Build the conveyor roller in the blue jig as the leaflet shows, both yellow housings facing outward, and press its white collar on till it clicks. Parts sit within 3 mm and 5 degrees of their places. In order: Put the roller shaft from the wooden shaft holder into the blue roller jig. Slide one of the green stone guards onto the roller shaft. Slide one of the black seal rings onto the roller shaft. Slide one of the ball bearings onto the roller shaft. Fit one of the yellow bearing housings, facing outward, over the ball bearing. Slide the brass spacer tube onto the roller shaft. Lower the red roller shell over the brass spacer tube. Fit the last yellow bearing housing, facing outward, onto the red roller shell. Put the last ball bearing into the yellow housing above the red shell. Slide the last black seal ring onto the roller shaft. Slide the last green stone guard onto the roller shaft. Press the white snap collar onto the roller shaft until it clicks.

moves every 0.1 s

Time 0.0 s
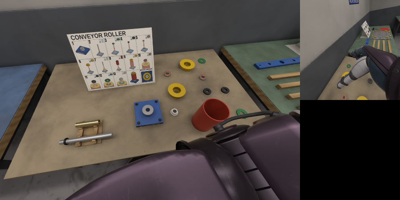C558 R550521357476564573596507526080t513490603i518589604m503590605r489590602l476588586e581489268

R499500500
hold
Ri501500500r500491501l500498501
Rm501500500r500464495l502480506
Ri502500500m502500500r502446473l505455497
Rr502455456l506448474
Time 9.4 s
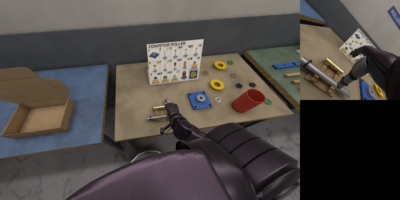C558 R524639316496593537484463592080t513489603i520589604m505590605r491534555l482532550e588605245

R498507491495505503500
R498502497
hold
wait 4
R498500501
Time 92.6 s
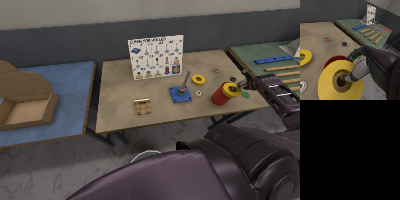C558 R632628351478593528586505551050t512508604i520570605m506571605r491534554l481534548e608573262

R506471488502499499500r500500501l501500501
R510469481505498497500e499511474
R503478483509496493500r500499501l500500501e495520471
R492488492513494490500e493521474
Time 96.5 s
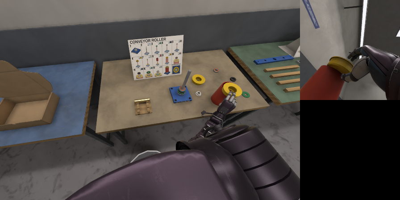C558 R617633337560500580500400500050t512508604i520570605m506571605r492534556l482533550e549624263

R504499506
hold
hold
hold
Rt500506500i500495500m500495500
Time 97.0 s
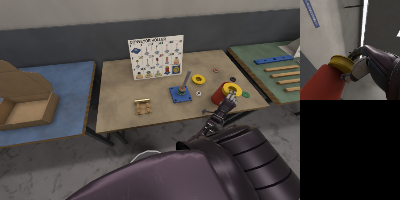C558 R618633339560500580500400500050t512508604i520570605m506571605r492534556l482533550e551624265

hold
Ri500495500m500495500
Rt500504500i500495500m500495500
Rt500504500i500495500m500495500
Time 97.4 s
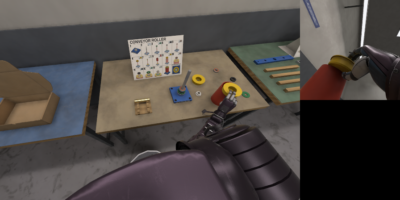C558 R618633339561500580500400500038t512514604i520565605m505565605r492534556l482533550e550624265

Rt500504500i500495500m500495500
Rt500504500i500495500m500495500
Rt500504500i500495500m500495500
Rt500504500i500495500m500495500
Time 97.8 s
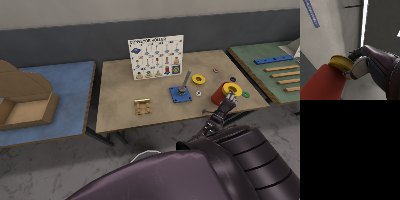C558 R618633339561500580500400500028t512518604i520559606m505559605r492534556l482533550e550624265

Rt500504500i500499500m500499500
R500500500t500504500
Rt501512497i499492498m499493497r500500499
Rt502524491i498484495m499485494r500500497l501500498
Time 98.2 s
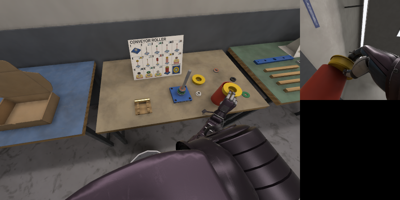C558 R619633339560500580500400500024t513522604i520558606m505558605r492534555l482533550e551624265

Rt504533484i497479492m499480491
Rt504533485i497480493
Rt504533485i497480493r500500498l500500498
Rr500500498
Rr500500498l500500498
hold
R499498500r500500498l500501498
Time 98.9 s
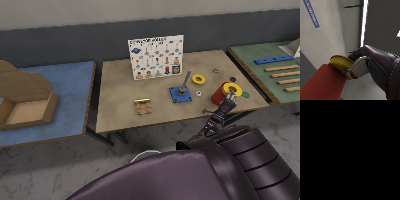C558 R619633339560500580500400500022t513522604i520557605m505557605r492533551l482533546e551624265

R498490499
R496481497500500499500
R490473492499500496500m499482492r500501498l500501498
R485470489499500493500
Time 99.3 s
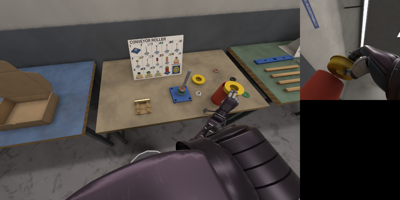C558 R617626337561500580498400501022t513522604i520556605m505556605r492534549l482535544e546625260

R483477493498500487500
R485488500497500483500
R487495505496500481500
R488496506496500480500t504534484r500501499
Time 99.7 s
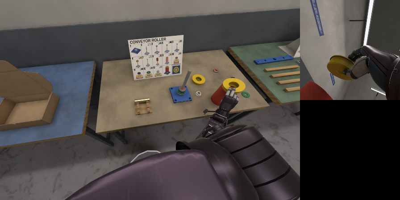C558 R611620336560491580477403506022t513522604i520556605m506556605r492534548l482535543e546626257

R488495505496500480500
R487495504496500480500
R487495504496500480500
R488495505496500480500
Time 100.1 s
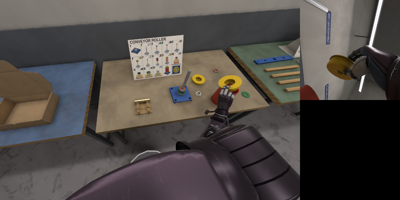C558 R606618338556480580453412511022t513522604i520556605m506556605r492535547l482535543e549625256

R488495505496500481500
R487495504495500481500
R487494504495500480500
R488494504496500481500
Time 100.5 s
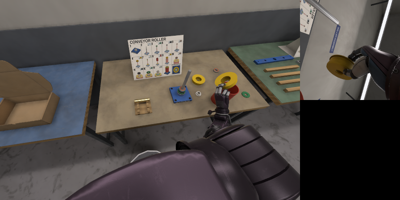C558 R601615341549470582428433518022t513522604i521556605m506556605r492535547l482535543e553625254

R488494505496500481500e514497493
R488495505496500481500
R488495504496500480500
R488494504496499480500
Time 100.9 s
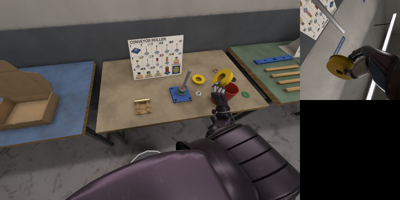C558 R596613343539463584413457522022t513522604i521556605m506556605r492535547l482535543e557624251

R487494505495499480500
R488494505495500481500
R488494504496500481500
R488494504496500481500
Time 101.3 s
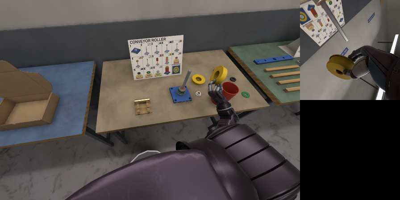C558 R591611345528459587404484523022t513522604i521556605m506556605r492535547l482535543e561622248

R488494504496500481500
R488494505496500481500
R488494505496500480500
R487494504495500480500
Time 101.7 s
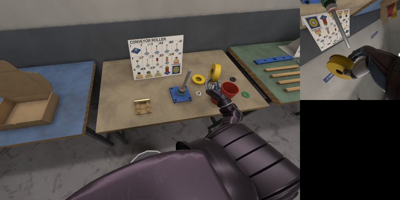C558 R586609347516459590404513524022t513522604i521556605m506556605r492535547l482535543e566620245

R488494504495500481500
R488494504496500481500
R488494505496500481500
R487493505496500480500e516491496
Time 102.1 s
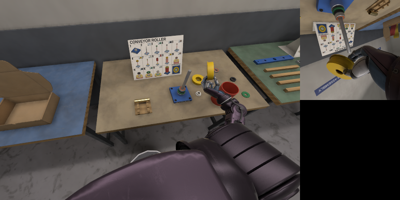C558 R581607349505462592412541522022t513522604i521556605m506556605r492535547l482535543e572617242

R487493504496500481500e517490497
R488493504496500481500e519488497
R487493505495500481500e521485499
R487494505495500481500e522484501
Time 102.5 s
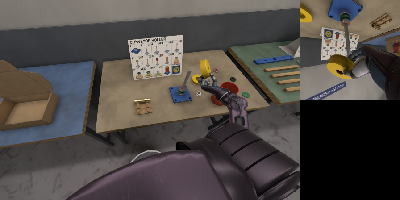C558 R576605351497467594425563519022t513522604i521556605m506556605r492535547l482535543e580612241

R487494504496500481500e520485503
R488493504496500480500e517487506
R488492505495500480500
R487494505495500481500
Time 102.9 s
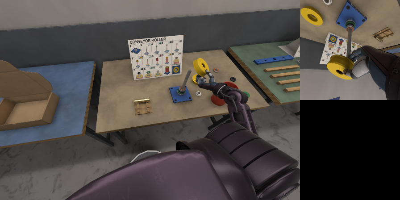C558 R570602353487477597449585513022t513522604i521556605m506556605r492535547l482535543e587606243

R487493505496500481500
R487493505496500481500
R487493505496500480500
R487493505496500481500
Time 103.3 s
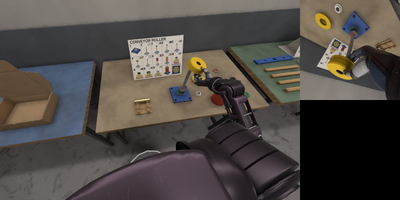C558 R565600355483488598475596507022t513522604i521556605m506556605r492535547l482535543e590604250

R487493505496500482500
R488496505496501483500
R491505503497501488500
R495513501498500493500
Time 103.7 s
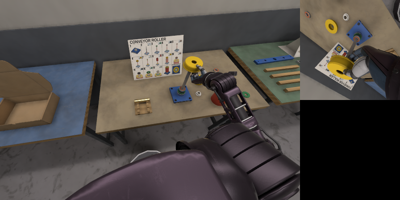C558 R561600357482498598498600502022t512522604i521556605m506556605r492535547l482535543e592601258

R498511500
R499505499
hold
hold
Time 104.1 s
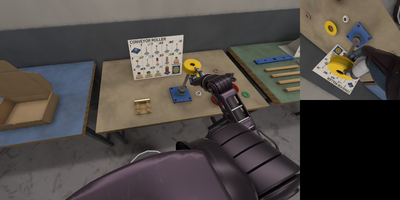C558 R560603357481499598500600501022t512522604i521556605m506556605r492535547l482535543e591602258

R498499500501500500500
hold
hold
hold
R499505499500500501500
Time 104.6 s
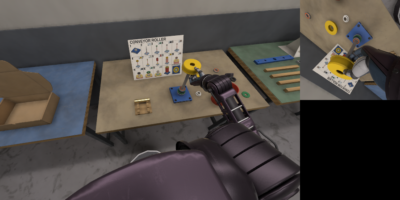C558 R560603357481498598500600502022t512522604i521556605m506556605r492535547l482535543e591602257

R499511499500500502500
R499512499
R499510499500500501500
R499510499
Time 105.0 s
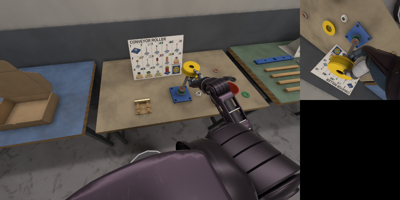C558 R560607357482498598498600501022t512522604i521556605m506556605r492535547l482535543e590604255

R499512500
R499519500
R499529500
R499537499e492508490
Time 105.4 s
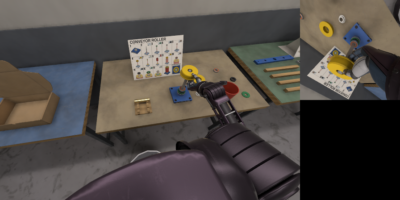C558 R560616357481498598498600501022t512522604i521556605m506556605r492535547l482535543e587607253

R499542499
R499544499
R498544499
R498543499
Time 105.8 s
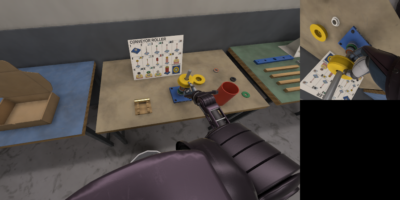C558 R560634357482498598498600501022t512522604i521556605m506556605r492535547l482535543e582611249

R499540499
R500531499
R499522500
R499516500
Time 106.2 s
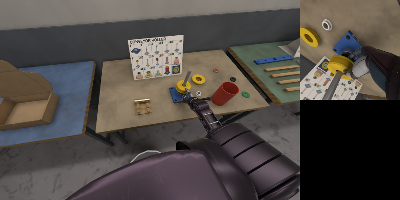C558 R560648357481498598498600502022t512522604i521556605m506556605r492535547l482535543e578614249

R499514499
R499512499
R499511500
R499507500
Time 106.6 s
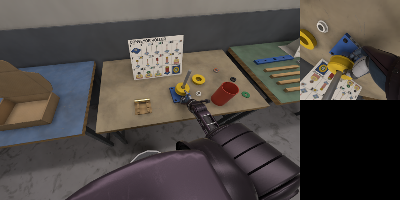C558 R560654357481498598498600501022t512522604i521556605m506556605r492535547l482535543e576615250

hold
hold
hold
Rt502519494i498490497m499491496
Rt500501500i500499500m500499500
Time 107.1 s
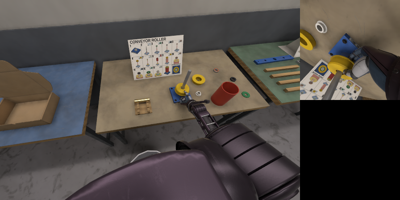C558 R560655357482498598498600501022t512521604i520556605m505557605r492535547l482535543e576615250

Rt500498500i500502500m500502500
Rt500496500i500504500m500504500
R499500500t500490500i500510500m500510500r500500501l500500501
Rt500489500i500513500m500513500r500499505l501497503
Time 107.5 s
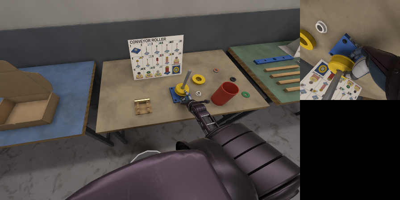C558 R560655357482498598498600501036t512515604i520563606m505564605r492535547l482535543e576615250

Rt500492500i500509500r500499504l500499503
Rt500498500i499503500m500503500l500498505
Rm500499500r500500502l500500504
hold
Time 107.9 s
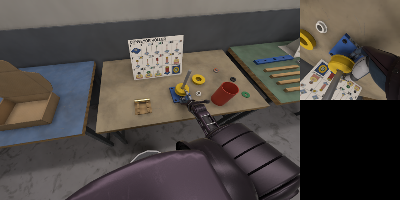C558 R560655357482498598498600501045t512510604i520568605m505569605r492534552l482533548e576615250

R500500494m500499500r500500502
R502498484r500500502l500500501
R504491475
R505479469r500500502e507492467
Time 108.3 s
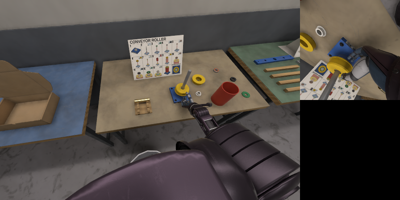C558 R562652350482498598498600501045t512510605i520569606m505568605r492534554l482533549e578614244

R503474471500500504500l501500501e508489468
R498480478501501511500e509489477
R493489486502502516500
R491497492502502518500
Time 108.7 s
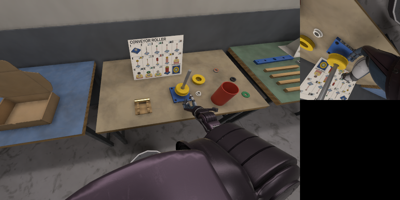C558 R561645341484494599481598503045t512510605i520569606m505568605r492534555l482533550e580610234

R490500494502502519500
R490501495502502520500
R490501495503502519500
R490501495502502519500
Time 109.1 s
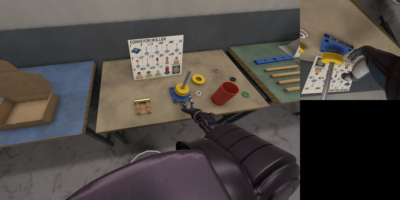C558 R557645339490487599454589507045t512510605i520569606m505568605r492534555l482533550e585607233

R489501495502502519500
R489501496502502519500
R490502495502502519500e524479526
R491501495502502519500e517484524
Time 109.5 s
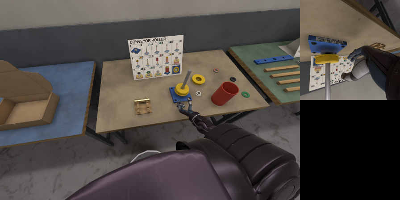C558 R554646337497483599434574511045t512510605i520569606m505568605r492534555l482533550e594599241

R489500495502502519500e510491519
R489500495501502519500e504496515
R488500496501503519500
R488500496500504519500
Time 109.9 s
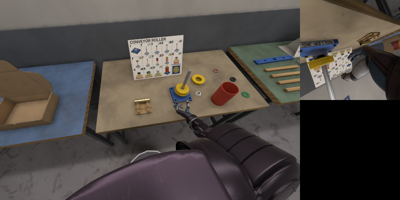C558 R550646335507481598415550516045t512510605i520569606m505568605r492534555l482533550e596597246

R486501497498504519500
R485501498496505518500
R485500499495505518500
R484499500495506518500
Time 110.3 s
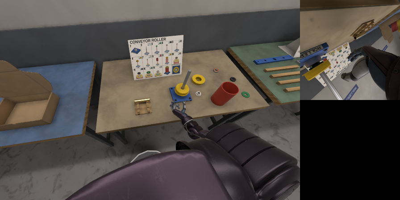C558 R545647334519491598406526520045t512510605i520569606m505568605r492534555l482533550e592602246

R484499501494506517500
R484500501493506517500
R484500500493506517500
R485500500493506517500
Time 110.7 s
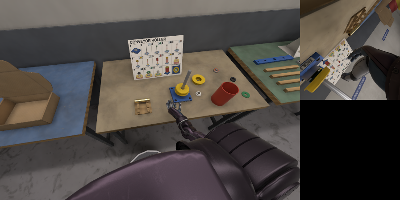C558 R539647334527504596404507527045t512510605i520569606m505568605r492534555l482533550e587607243

R484499500493506517500
R484499501493506517500
R485499501493506517500
R485500501494506517500
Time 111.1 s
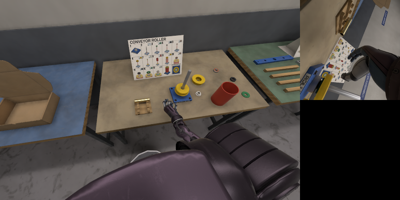C558 R533647334533523591409483537045t512510605i520569606m505568605r492534555l482533550e580612239

R485500501494506517500
R485500501493506517500
R485499501493506517500
R485499501493506517500
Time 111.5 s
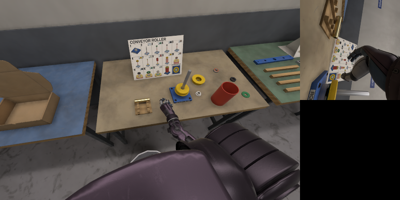C558 R527648334533541585419465548045t512510605i520569606m505568605r492534555l482533550e572616237

R486500501493506517500
R486500501493506517500
R486500501493506517500
R486500501493506517500
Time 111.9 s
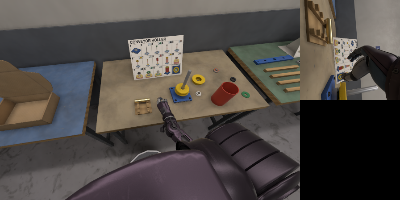C558 R521649335528557577435452559045t512510605i520569606m505568605r492534555l482533550e566619236

R486500501493507517500
R486499501494507517500
R485500501493506517500
R483501502492506517500
